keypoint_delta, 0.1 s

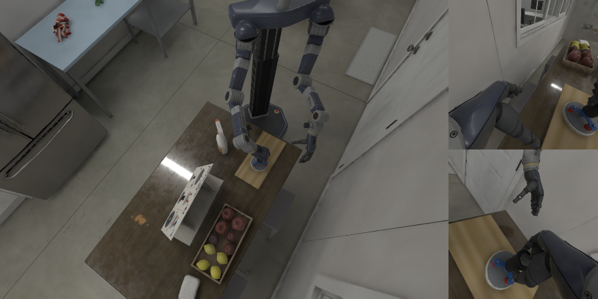R 137 1290 507, 0 100 1, 99 0 -15, 28, tips 15 17 125, 15 76 125, 6 43 74, -10 40 66, -22 39 60. L 346 1292 528, -61 79 -8, -30 -14 94, 96, tips 15 12 123, 21 -106 124, 4 -106 125, -13 -107 122, -28 -104 102. Base. Camera 1425, -5 92 39, 100 6 0

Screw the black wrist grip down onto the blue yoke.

R500500500506499497493499499t500505500i500495500m500500500l500500500 L500500500t500500500i500500500m500500500r500500500 B500500500
